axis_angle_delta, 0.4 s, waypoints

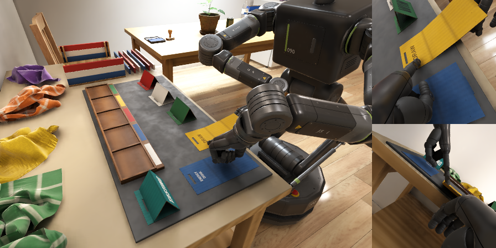R 450 105 689, 46 9 -88, 87 17 47, 34, tips 15 22 124, 21 71 125, 4 72 126, -12 72 122, -28 74 109. L 612 241 746, -2 22 -97, -12 97 22, 0, tips 26 -83 87, 27 -149 90, 5 -40 64, -10 -38 58, -21 -38 54. Base. Camera 915 519 1162, -41 -71 -58, -87 49 2

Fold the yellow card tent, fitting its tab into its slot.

right position: 2.6 0.1 7.3; rotation: -0.03 0.04 -1.00 2.7; gripper: 3.4; thumb: 0.0 0.0 0.0; index: 0.0 0.0 0.0; middle: 0.0 0.1 0.0; little: 0.0 0.1 0.0
left position: -0.1 0.1 -0.8; rotation: 0.97 0.21 0.10 2.0; thumb: 0.0 0.0 0.0; index: 0.1 1.1 1.3; middle: 0.0 0.0 0.0; ring: 0.0 0.1 0.1; little: 0.0 0.0 0.0
base: 0.0 0.0 0.0
